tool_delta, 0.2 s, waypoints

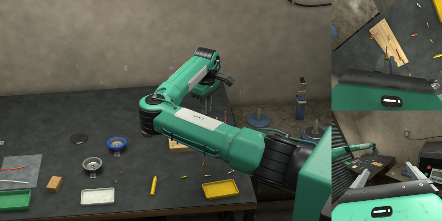R 754 887 1179, -65 7 76, 76 -4 65, 110. L 99 1135 1634, 0 100 0, -64 0 -77, 16. Camera 1280, -2 57 82, 100 4 0

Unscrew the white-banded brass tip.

R500500500500500500500 L500501500500500561500
